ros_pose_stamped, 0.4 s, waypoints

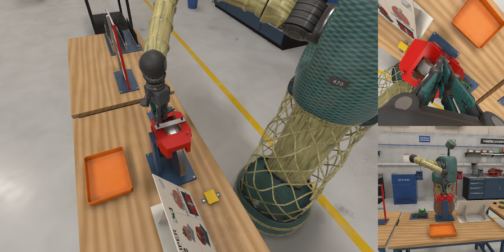R 623 -456 366, -1 0 -100, -4 -100 0, 4. Base. Camera 986 34 944, -51 -47 -72, -68 73 1
pose: {position: {x: 0.6230, y: -0.4561, z: 0.3659}, orientation: {x: -1.000, y: 0.018, z: 0.005, w: 0.001}}
gripper: {position: 0.0042}
base: {forward: 0.0000, left: 0.0000, turn_left: 0.000}

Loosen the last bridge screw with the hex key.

pose: {position: {x: 0.6286, y: -0.4689, z: 0.3665}, orientation: {x: -0.928, y: -0.372, z: 0.003, w: 0.003}}
gripper: {position: 0.0000}
base: {forward: -0.0002, left: 0.0000, turn_left: 0.000}
